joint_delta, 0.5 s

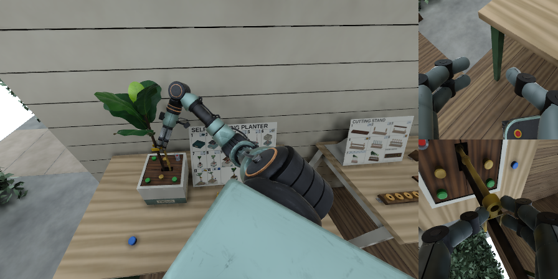R joints 31 40 90 75 -111 -111, 527 -337 1136, 9 54 -84, -62 69 37, 13, tips 0 -7 145, 12 22 150, -12 23 146. L joints -57 10 137 1 -29 88, 308 242 955, 78 -6 -63, -17 -98 -11, 42, tips 0 30 146, 12 -29 147, -12 -29 146. Torso joints 833. Base. Head -56 43. Camera 98 -69 1601, 41 -60 -69, -83 -56 0

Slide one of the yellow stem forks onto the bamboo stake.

R456487483473541456487t500508496i500488497m500500500 L500500500500500500501t500500500i500500500m500500500
